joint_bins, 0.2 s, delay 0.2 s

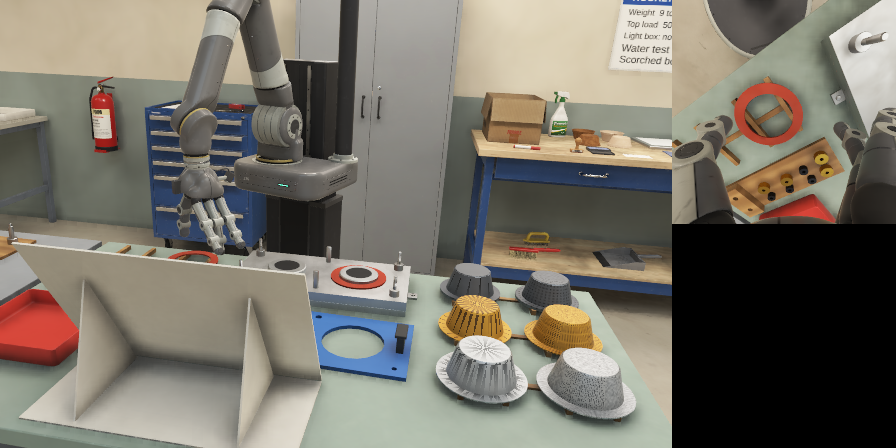R joints 5 14 7 137 -9 34 -79, 419 19 82, 0 3 -100, 30 95 2, 140, tips 0 -83 176, 30 121 160, 0 81 178, -30 121 160. Torso joints 780. Base. Camera 1376 878 549, -84 -43 -32, -47 88 4

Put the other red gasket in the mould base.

130 133 128 128 129 122 128 235 128 128 128 128 128 128 128 128 128 128 128 128 128 128 128 128
